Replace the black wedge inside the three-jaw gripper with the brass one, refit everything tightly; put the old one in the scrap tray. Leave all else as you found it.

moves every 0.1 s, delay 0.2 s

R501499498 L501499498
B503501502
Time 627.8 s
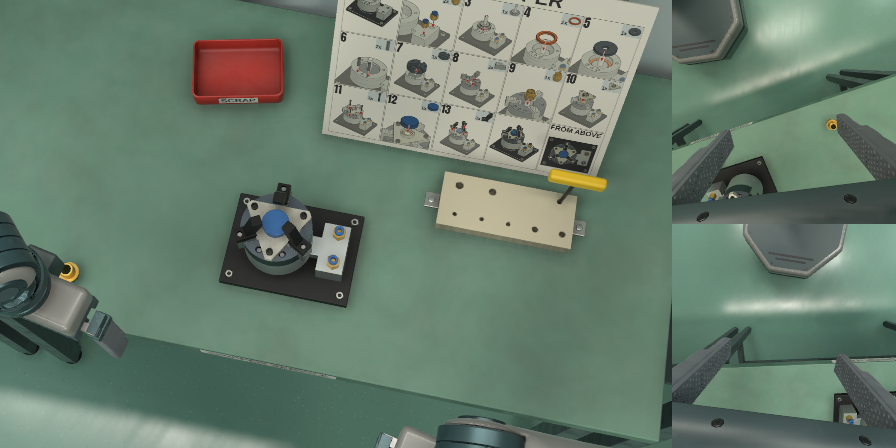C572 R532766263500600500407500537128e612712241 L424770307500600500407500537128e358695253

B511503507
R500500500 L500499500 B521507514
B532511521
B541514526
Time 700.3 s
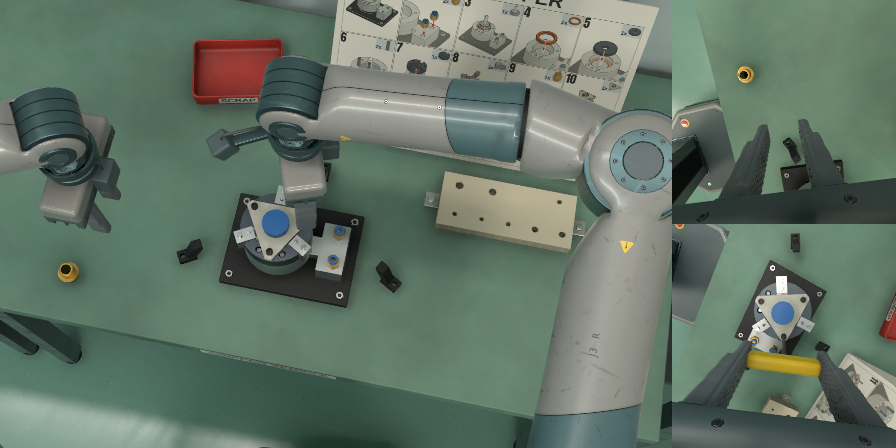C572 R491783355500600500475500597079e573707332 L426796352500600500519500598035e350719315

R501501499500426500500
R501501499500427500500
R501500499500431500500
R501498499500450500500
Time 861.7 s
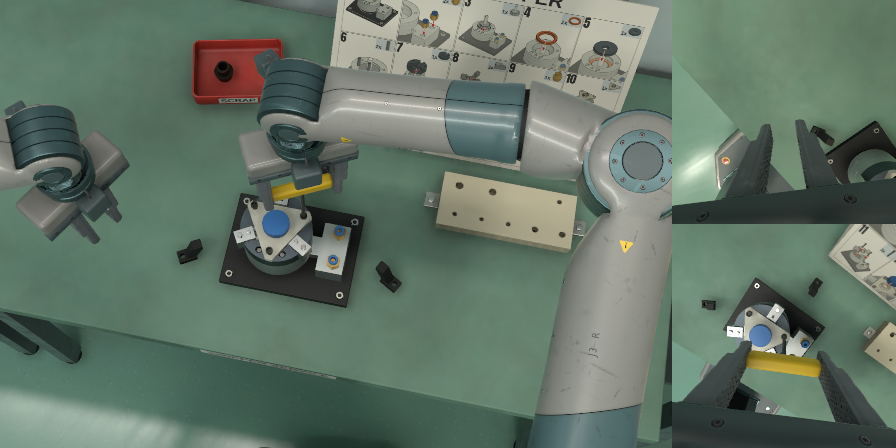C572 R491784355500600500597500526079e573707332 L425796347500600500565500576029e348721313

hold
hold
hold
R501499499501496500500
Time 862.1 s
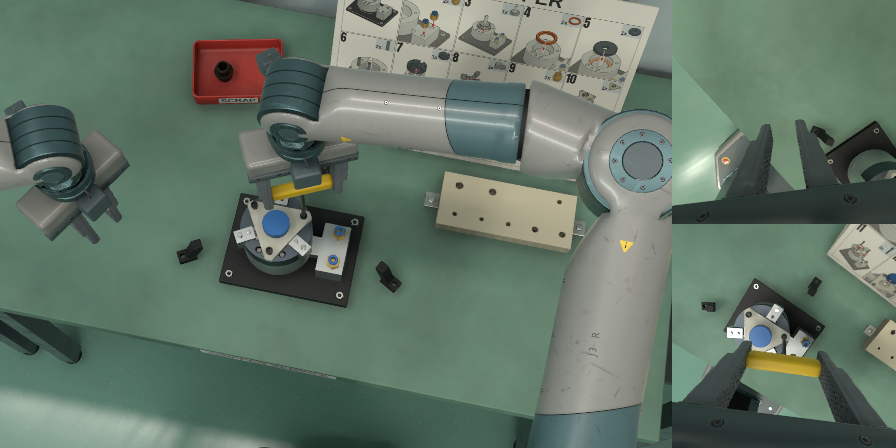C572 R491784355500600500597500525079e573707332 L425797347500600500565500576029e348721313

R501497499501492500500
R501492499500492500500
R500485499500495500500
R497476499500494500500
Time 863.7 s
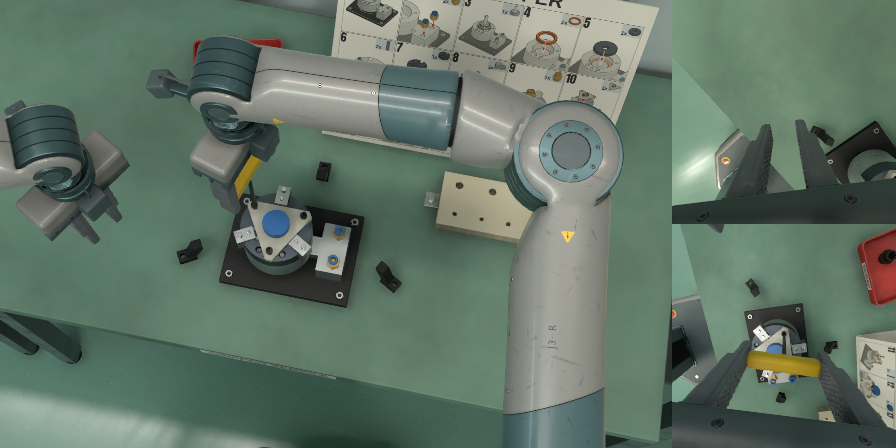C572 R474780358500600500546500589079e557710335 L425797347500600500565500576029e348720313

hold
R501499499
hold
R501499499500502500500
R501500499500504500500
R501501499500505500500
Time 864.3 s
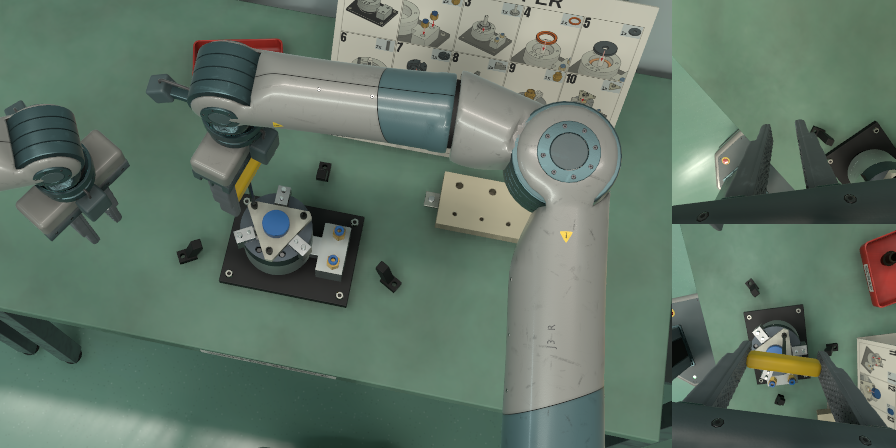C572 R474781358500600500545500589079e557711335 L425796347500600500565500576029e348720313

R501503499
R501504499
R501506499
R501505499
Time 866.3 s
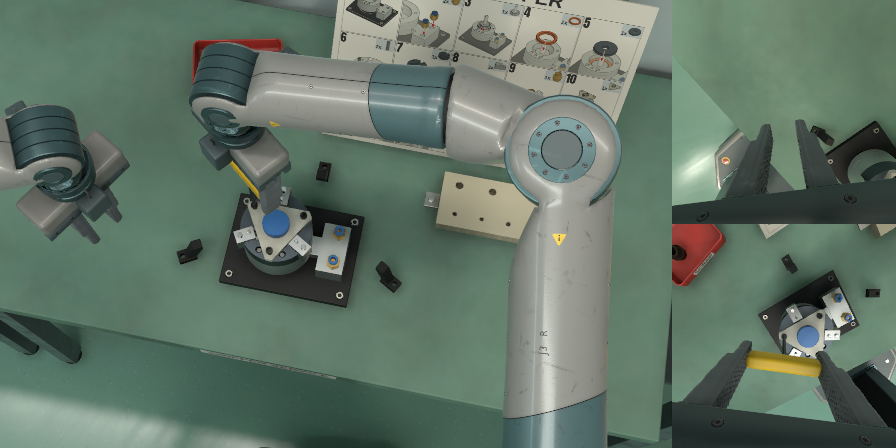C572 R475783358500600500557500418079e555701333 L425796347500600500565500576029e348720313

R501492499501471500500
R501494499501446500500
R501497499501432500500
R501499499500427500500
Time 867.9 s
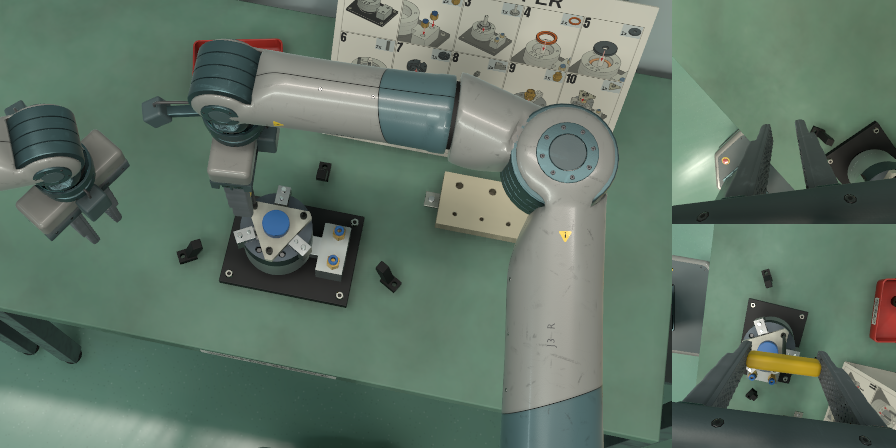C572 R474782358500600500510500599079e557714336 L425797347500600500565500576029e348720313

R501499499500429500500
R501499499500429500500
R501499498500428500500
R501499499500428500500
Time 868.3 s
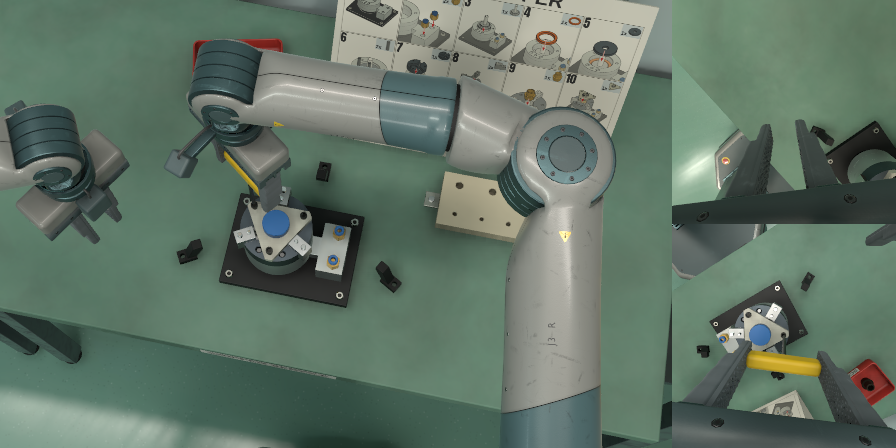C572 R474781358500600500426500568079e557717337 L425796347500600500565500576029e348720313

R501499499501429500500
R502499499501429500500
R501499499501429500500
R501499499500429500500
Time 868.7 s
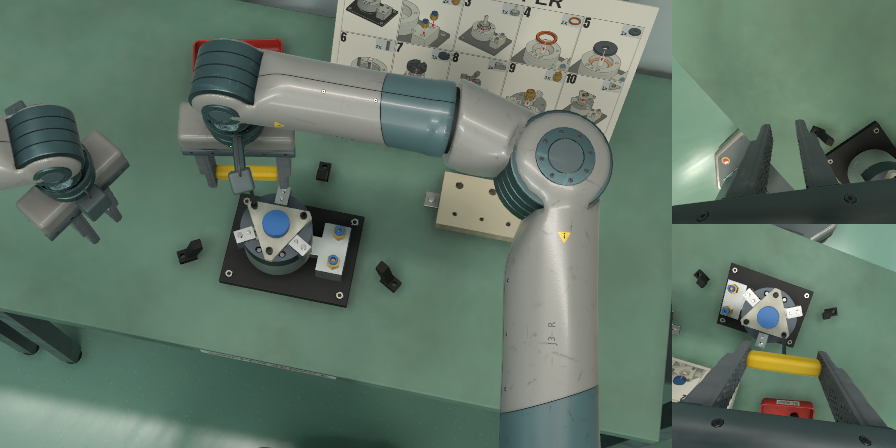C572 R474782358500600500400500491079e557720337 L425797347500600500565500576029e348720313

R501501499500439499500
R501505499500461499500
R501507499
hold
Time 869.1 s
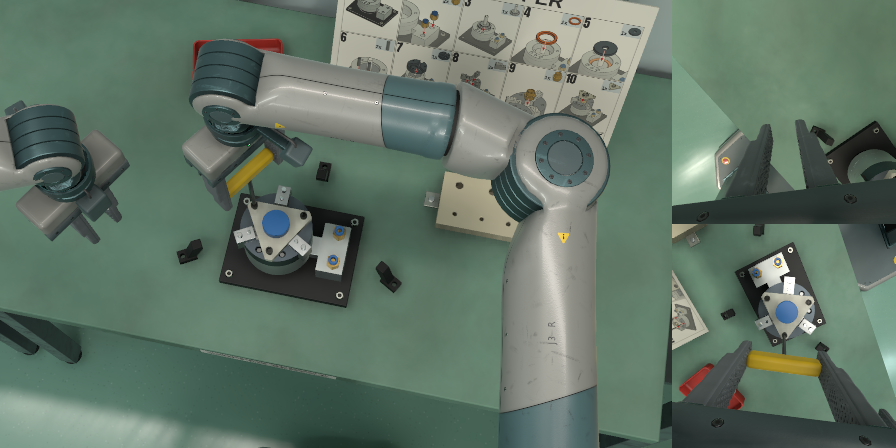C572 R475782358500600500435500424079e557723337 L425796347500600500565500576029e348720313

R501503499
hold
hold
R501501499501523500500e500484498
R501501499501547500500e501478497
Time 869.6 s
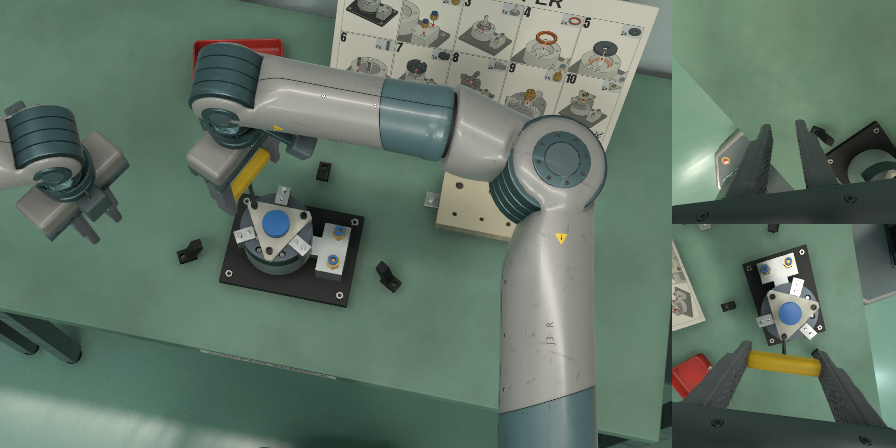C572 R475783358501600500442500418079e556724337 L425796347500600500565500576029e348720313

R501501498501566501500
R501501499501572500500
R501501499500574500500
R501501499500574500500e499490498
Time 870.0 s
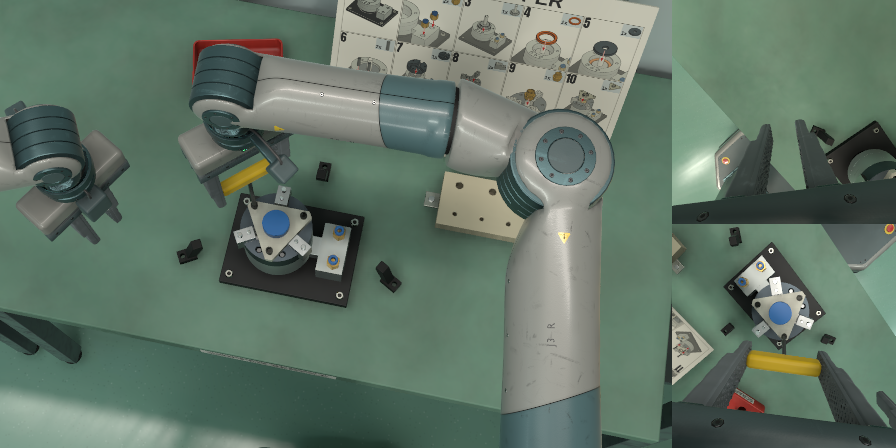C572 R475783358500600500410500457079e557718337 L425796347500600500565500576029e348720313

R501501499500574500500
R501501499501574500500
R501501499501574500500
R501501499501574500500
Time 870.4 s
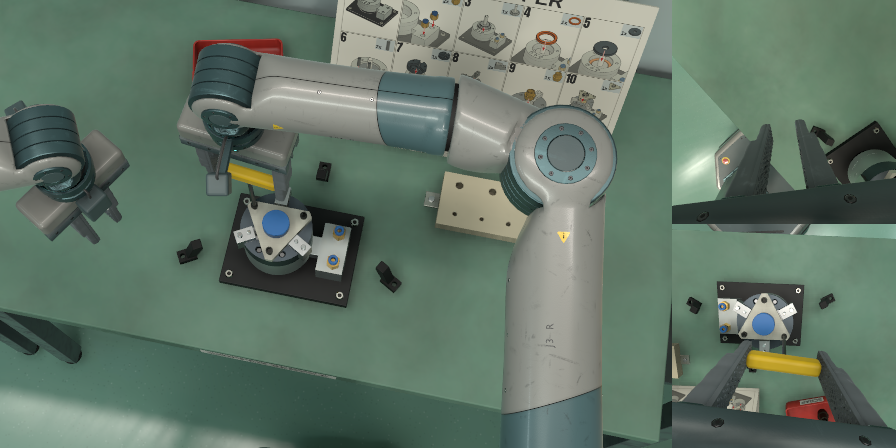C572 R474783358500600500404500529079e557715336 L425797347500600500565500576029e348721313

R501501499501574500500
R501501499500574500500e498487497
R501501499501574500500
R501501499501573500500
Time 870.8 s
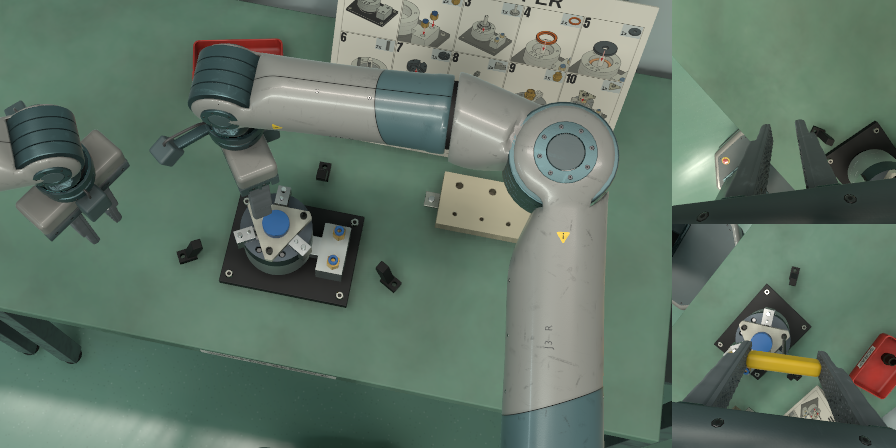C572 R474783358500600500469500595079e556711335 L425796347500600500565500576029e348721313

R501501499501573500500
R501501500500574500500
R501501500500574500500
R501501500500574500500e493485496
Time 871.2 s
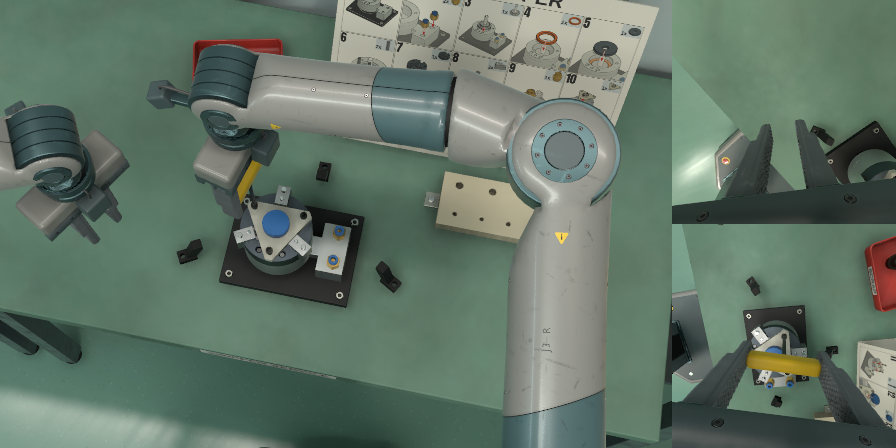C572 R474783358500600500551500586079e556706334 L425796347500600500565500576029e348721313

R501501499501574500500
R501501499501575500500
R501501499501576500500
R501501499500577500500
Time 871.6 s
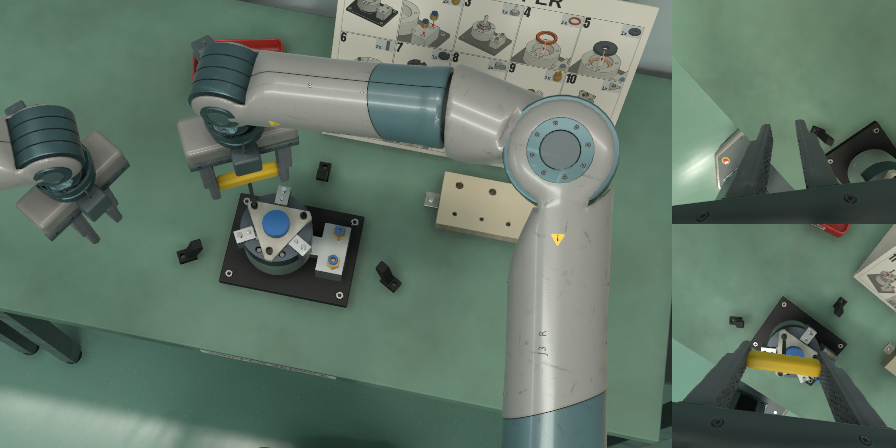C572 R474783358500600499596500529079e554701333 L425796347500600500565500576029e348720313

R501501499500578500500e489479492
R501501499500578500500
R501500499501570500500
R501496499501541500500
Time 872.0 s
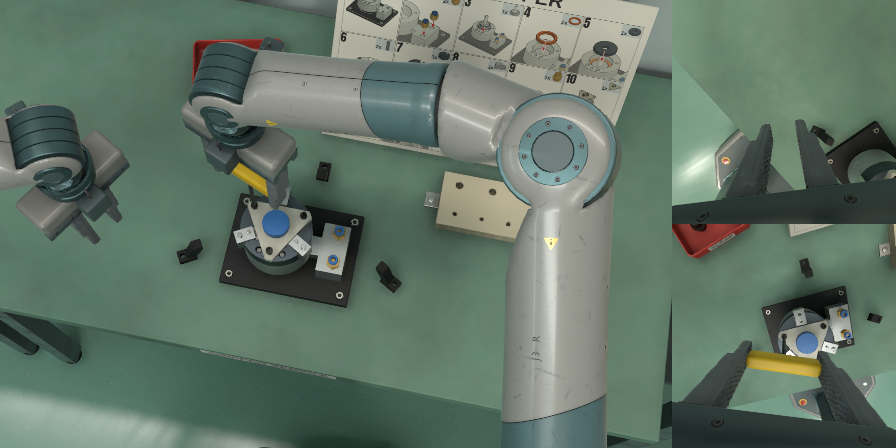C572 R475783358500600500576500435079e552695330 L425797347500600500565500576029e348721313

R501493499501507500500
R501492500500470500500
R501494500500445500500
R501498499500431500500
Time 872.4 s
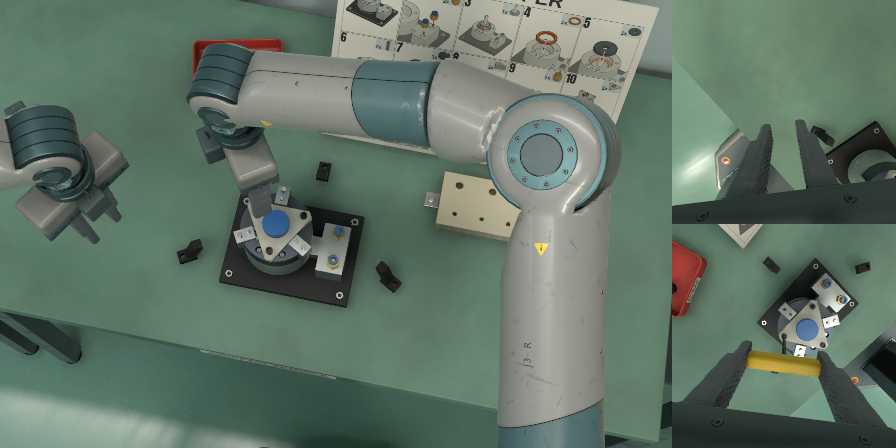C572 R474782358500600500543500410079e550689328 L425797347500600500565500576029e348721313

R501499499500427500500
R500499498500426500500
R500499498500425500500
R500499498501425500500e504520507
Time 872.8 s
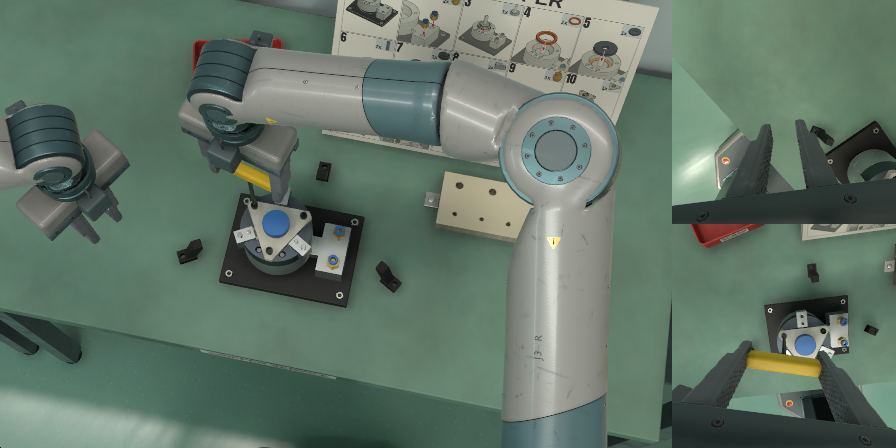C572 R474782358500600500594500466079e553695330 L425796347500600500565500576029e348721313

R501499499500425500500
R501499499500426500500
R501499499500426500500
R501499498500426500500e501517505
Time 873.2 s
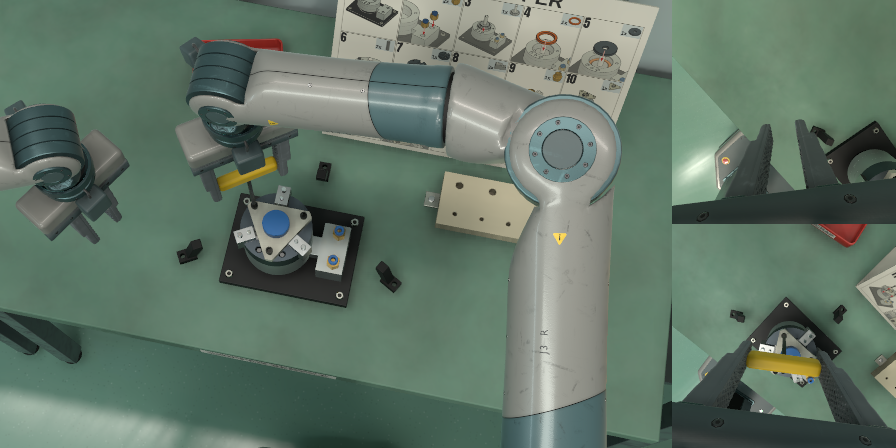C572 R474782358500600500586500550079e555701333 L425796347500600500565500576029e348720313

R501499498500425500500
R501499498500425500500
R501499498500425500500
R501499498500425500500
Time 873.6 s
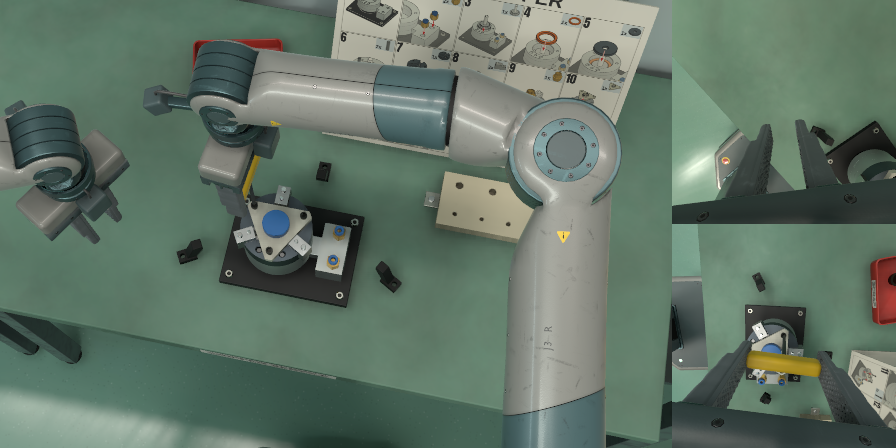C572 R474782358500600500518500598079e556707334 L425796347500600500565500576029e348720313

R501499499500426500500e499513503
R501499499500427500500
R502499499500428500500
R502499499500428500500
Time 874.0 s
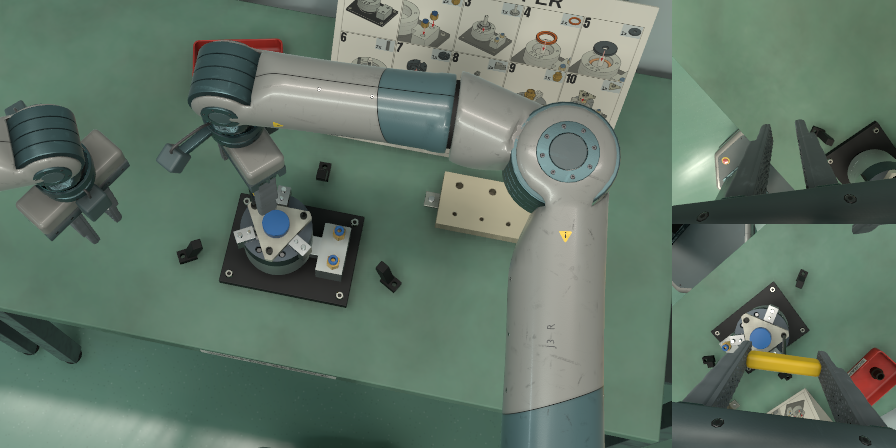C572 R474782358500600500436500577079e557712336 L425797347500600500565500576029e348720313

R501499499500429500500
R501499499500429500500
R501499499501429500500e497508502
R501499499501429500500
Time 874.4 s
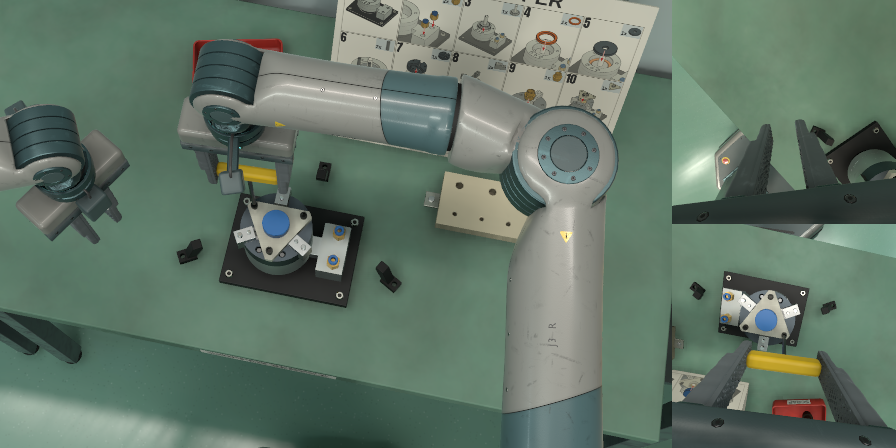C572 R475782358500600500400500504079e557716336 L425796347500600500565500576029e348720313

R501500499501429500500
R501502499500445500500
R501506499500468500500
R501506499
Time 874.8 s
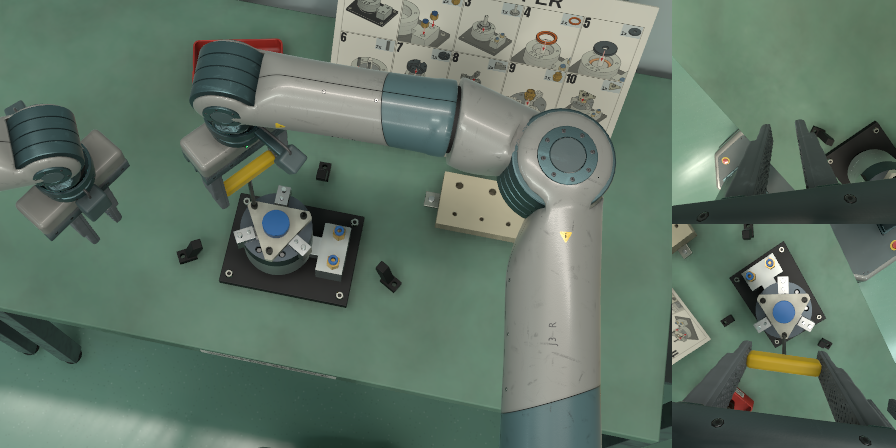C572 R475782358500600500429500429079e557719337 L425796347500600500565500576029e348720313

R501505498501497500500
R501502499501499500500
hold
hold
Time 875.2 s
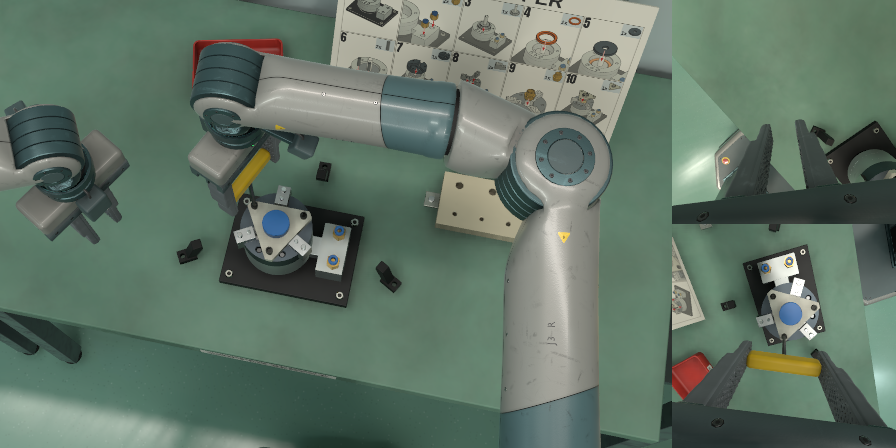C572 R475784358500600500443500418079e557721337 L425796347500600500565500576029e348720313

R501501499500524500500
R501501499500548500500
R501501498501567500500
R501501498501572500500e498492499
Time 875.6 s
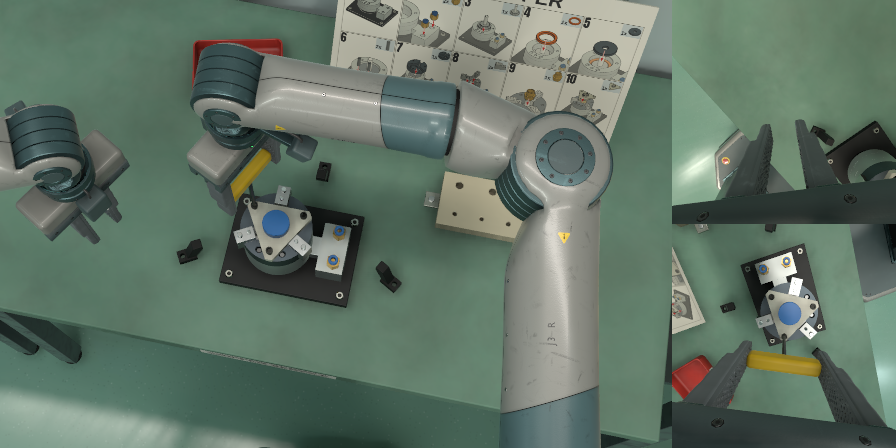C572 R475784358500600500434500425079e557721337 L425797347500600500565500576029e348720313

R501501498500574500500
R501501499500574500500
R501501499500574500500
R500501499500574500500e499490498
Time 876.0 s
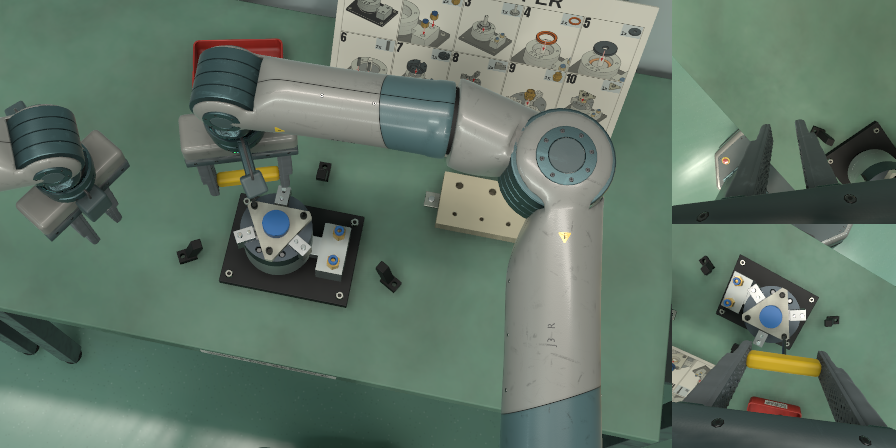C572 R475784358500600500400500497079e557718337 L425797347500600500565500576029e348721313

R500501499500574500500
R501501499500574500500
R500501499501574500500
R501501499501574500500
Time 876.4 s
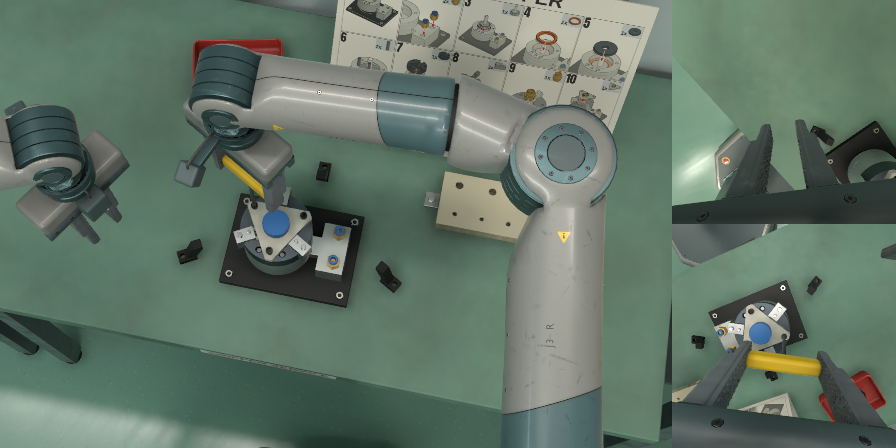C572 R474784358500600500432500573079e557714336 L425796347500600500565500576029e348721313

R501501499501574500500
R501501500500574500500
R501501500501574500500e497487497
R501501500501574500500
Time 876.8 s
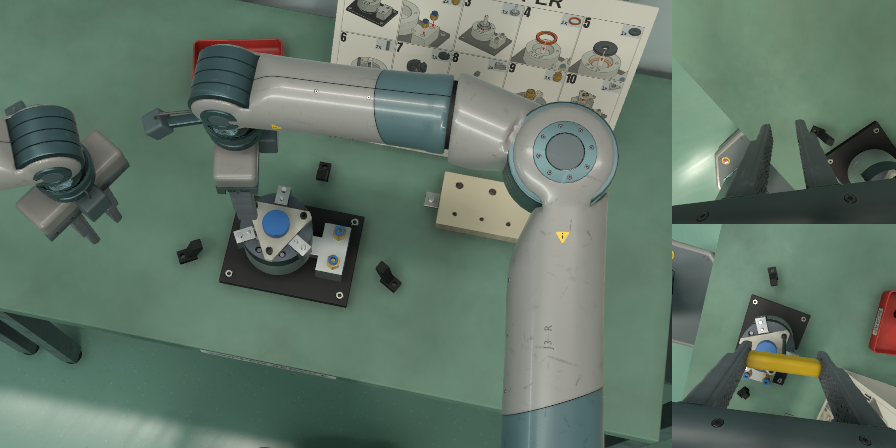C572 R474784358500600500510500599079e556711335 L425796347500600500565500576029e348721313

R501501499501575500500
R501501500501574500500
R501501500501574500500e495483495
R501501500501574500500
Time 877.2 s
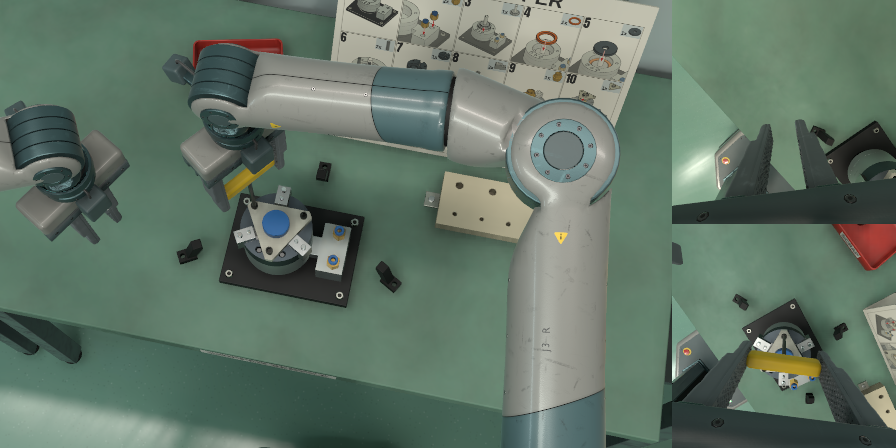C572 R474784358500600500582500558079e555706334 L425796347500600500565500576029e348720313

R501501499501575500500
R502501499501575500500
R502501499501576500500
R502501500500577500500
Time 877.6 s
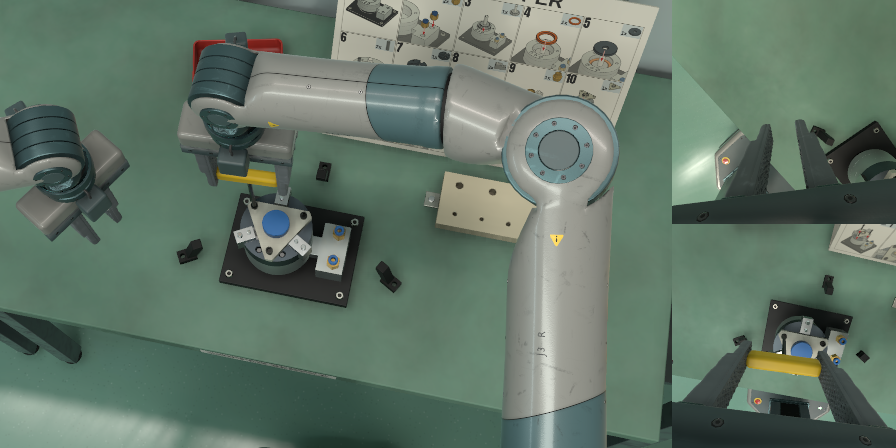C572 R474784358500600500597500476079e554700332 L425796347500600500565500576029e348721313

R501500499500573500500
R501496500500545500500
R501493499501511499500
R501492499501472500500
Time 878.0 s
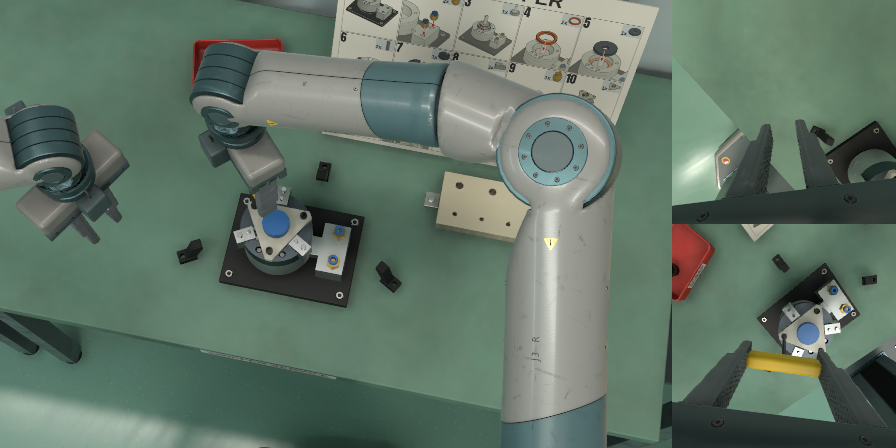C572 R475784358500600500545500411079e552694330 L425796347500600500565500576029e348721313

R501493499501447500500
R501497499500432500500e505518507
R501499499500427500500
R500499499500426500500
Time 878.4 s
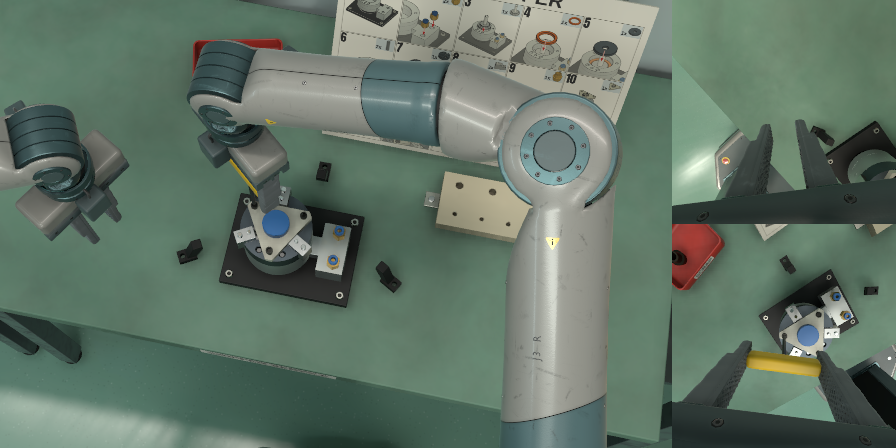C572 R475782358500600500570500428079e553694330 L425796347500600500565500576029e348720313

R500499499500425500500
R500499499500425500500
R501499498500425500500
R501499498500426500500
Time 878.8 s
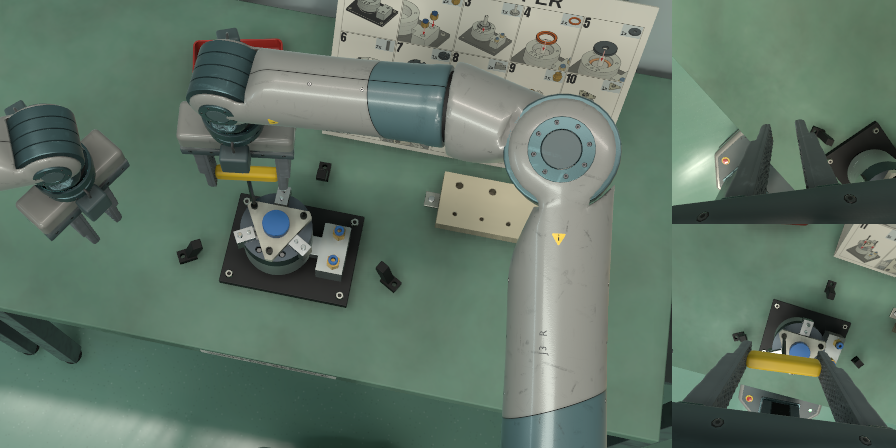C572 R474782358500600500600500496079e554700332 L425796347500600500565500576029e348720313

R501499498500426500500e502516504
R501499498500426500500
R501500498500425500500
R501499498500425500500
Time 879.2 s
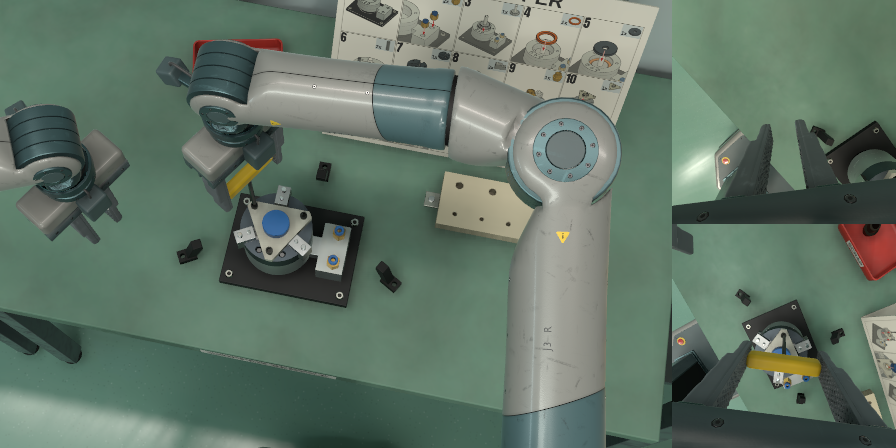C572 R474782358500600500559500580079e556706334 L425797347500600500565500576029e348721313

R501500498500425500500
R501499499500425500500
R501499499500426500500e499512503
R501499499500427500500
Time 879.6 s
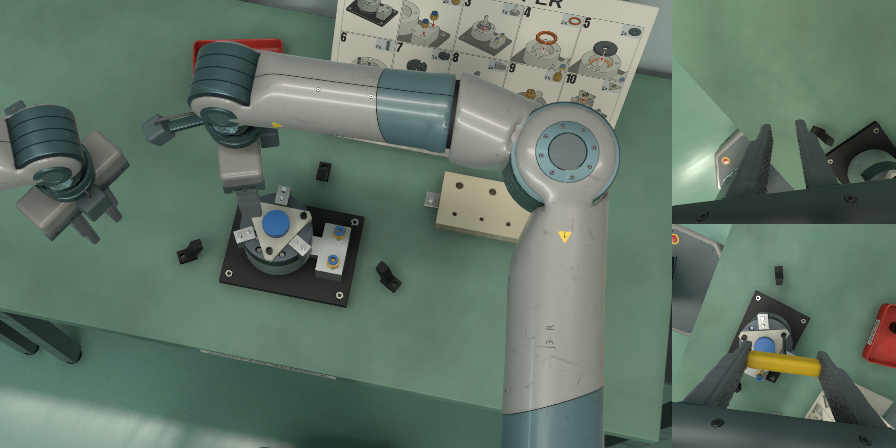C572 R474782358500600500487500599079e556711335 L425796347500600500565500576029e348721313

R501499499500428500500
R501499498500428500500
R502499499500428500500
R501499499500429500500
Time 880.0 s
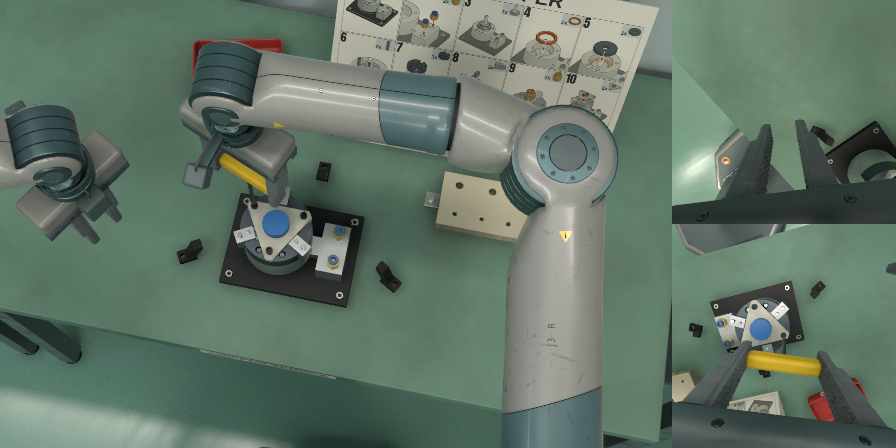C572 R474782358500600500411500546079e557715336 L425796347500600500565500576029e348720313

R501499499500429500500
R501499499501429500500e498506501
R501498499501429500500
R501501499501443500500
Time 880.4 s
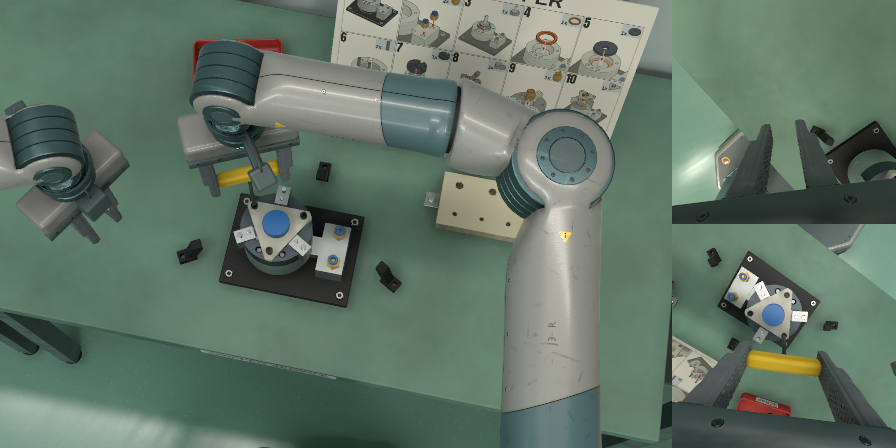C572 R475782358500600500406500465079e557719337 L425797347500600500565500576029e348720313

R501506499500466500500
R501507499500486500500
R501505499
R501502499501499500500
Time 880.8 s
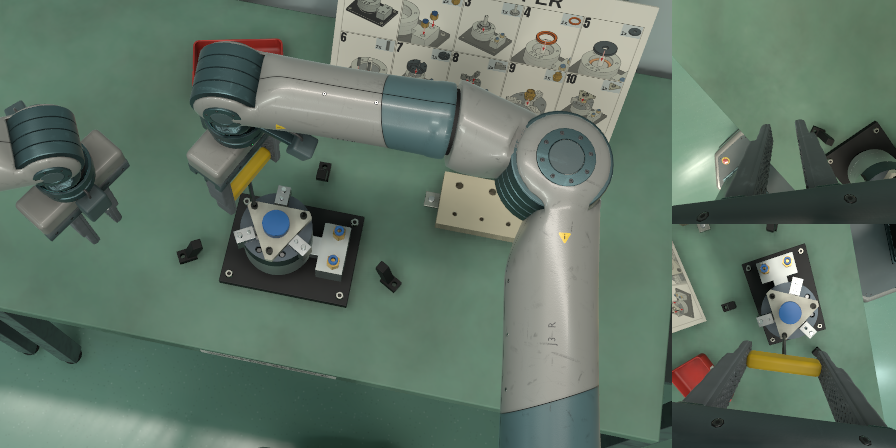C572 R475783358500600500442500418079e557721337 L425796347500600500565500576029e348721313

hold
hold
hold
R501500499500524500500
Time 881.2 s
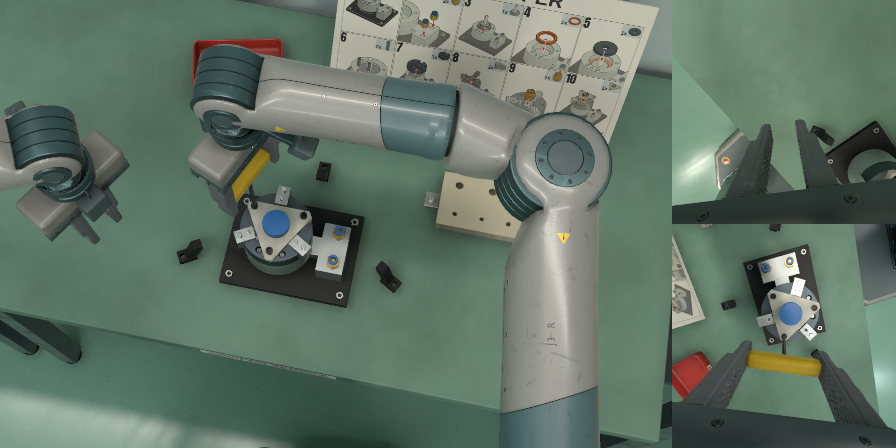C572 R475784358500600500444500417079e557721337 L425796347500600500565500576029e348721313

R501500499500548500500e498490499
R501501499500567500500
R501501499501572500500
R501501499501573500500e499489498
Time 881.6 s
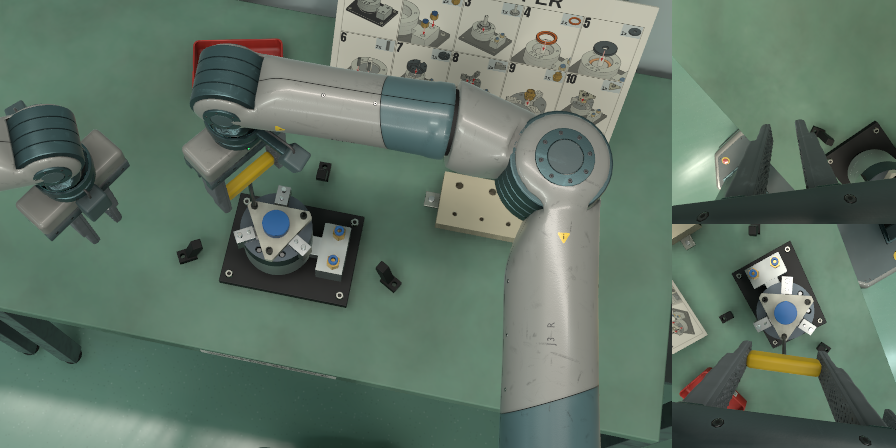C572 R475784358500600500421500439079e557721337 L425796347500600500565500576029e348721313

R501501499500573500500
R501501499500574500500
R501501499500574500500
R501501499501574500500
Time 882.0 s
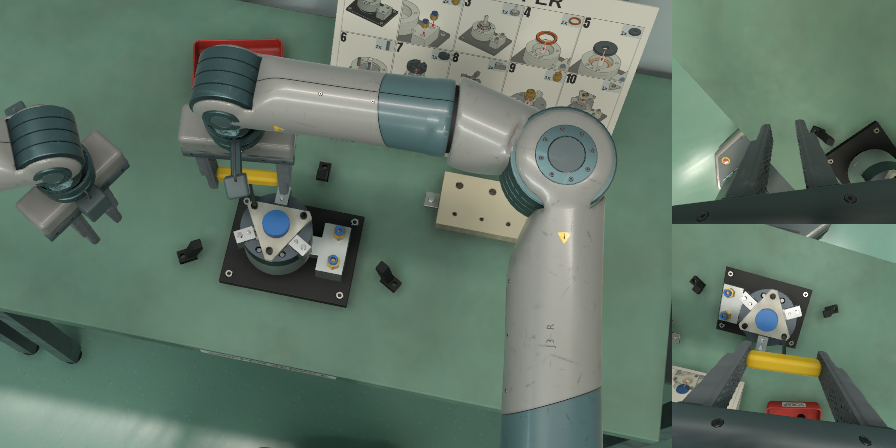C572 R475784358500600500402500518079e557716336 L425797347500600500565500576029e348721313

R501501499501573500500e498489498
R501501499501573500500
R501501499500573500500
R501501499500574500500
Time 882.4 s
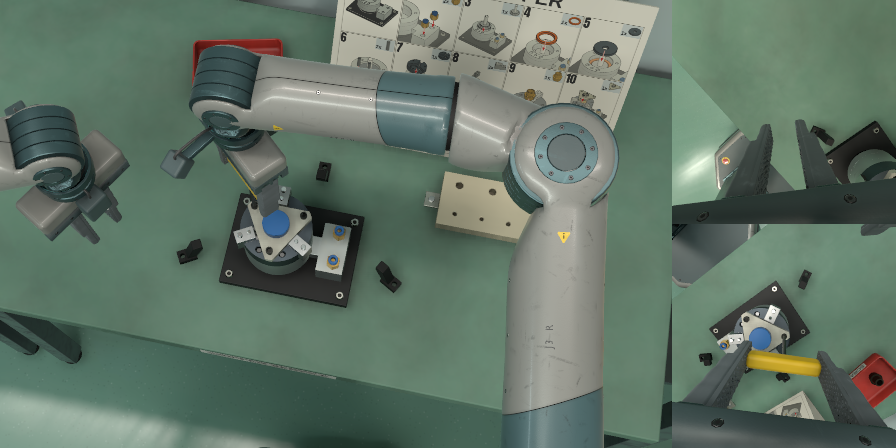C572 R474784358500600500449500586079e557713336 L425796347500600500565500576029e348721313

R501501499500574500500e496487497
R501501499501574500500
R501501499501573500500
R501501499501573500500
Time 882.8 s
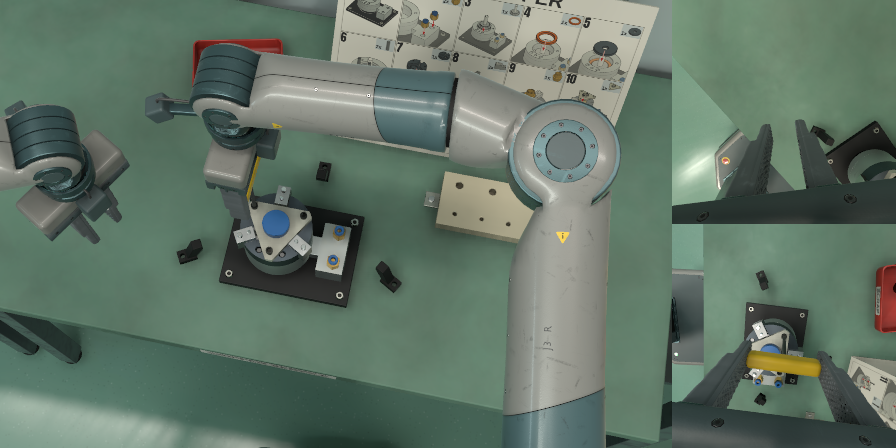C572 R474784358500600500532501595079e556708335 L425797347500600500565500576029e348721313

R501501500500573500500
R501501500500574500500e492483495
R501501500500575500500
R501501499501576500500
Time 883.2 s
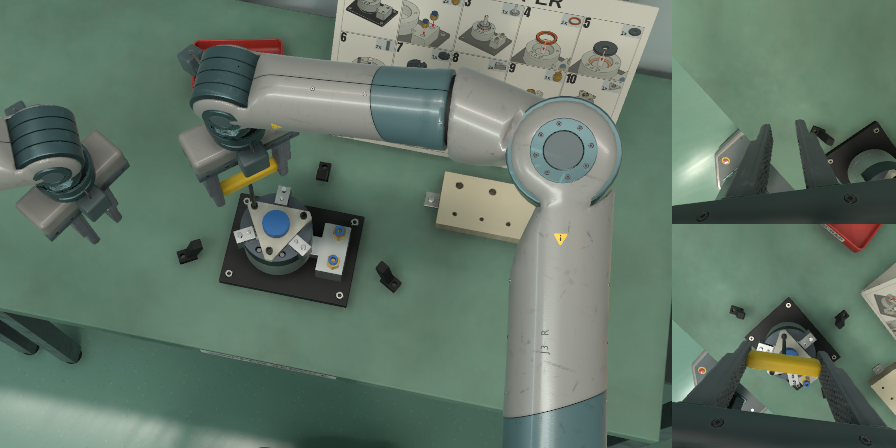C572 R474784358500600500592500539079e555703333 L425796347500600500565500576029e348721313

R501501499501577499500
R501501499500577500500
R501501499500577500500
R501500499500569500500
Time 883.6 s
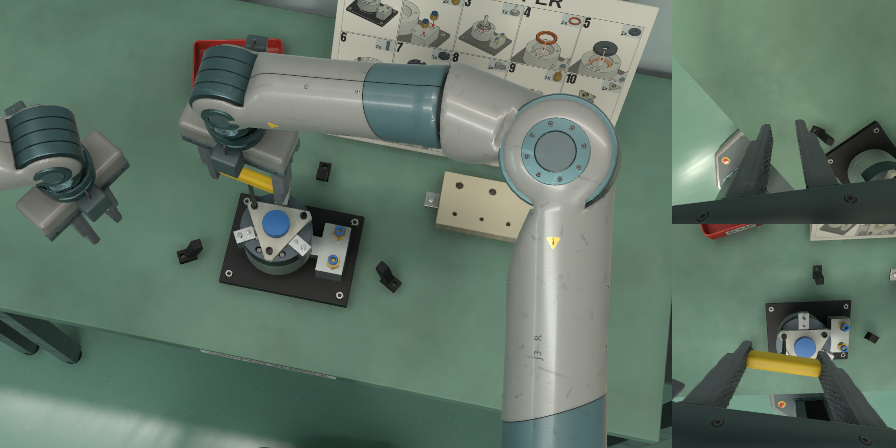C572 R474784358500600500588500453079e553696331 L425796347500600500565500576029e348721313

R501496499501541499500
R501493499501506499500
R501492500501469500500
R501494500500445500500
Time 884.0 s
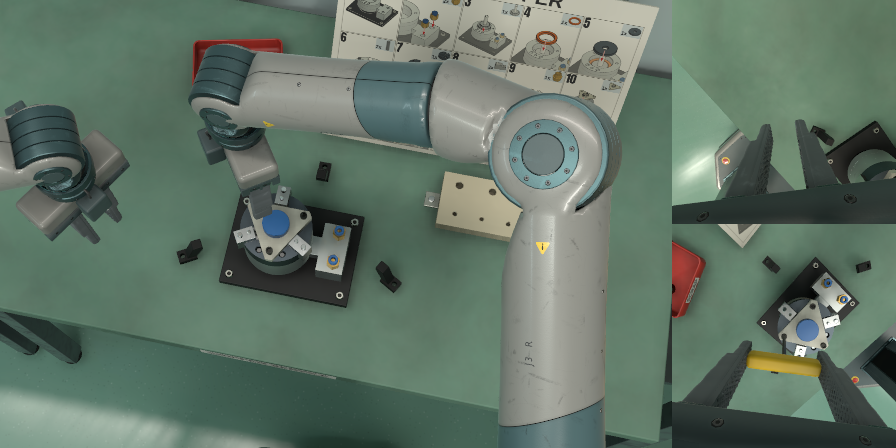C572 R474784358500600500539500408079e550690328 L425797347500600500565500576029e348721313

R501497499500431500500
R501499499500427500500e506522509
R500499498500426500500
R500499498500426500500
